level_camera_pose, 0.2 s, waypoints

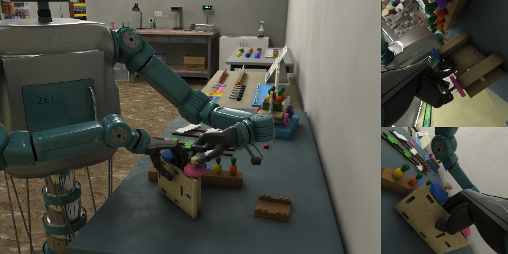R -45 455 954, 36 93 4, 75 -31 59, 19, tips 15 29 125, 24 63 125, 7 63 125. L 15 399 920, -54 20 -82, 83 0 -55, 6, tips 15 -32 124, 16 -60 125, 7 -45 63. Base. Camera 1403, 0 32 95, 100 0 0
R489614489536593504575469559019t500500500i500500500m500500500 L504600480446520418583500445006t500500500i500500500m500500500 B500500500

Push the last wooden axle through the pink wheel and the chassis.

R489614489535593504575469558019t500501499 L504600480446520418583500445009t500501500i500497501m500501500
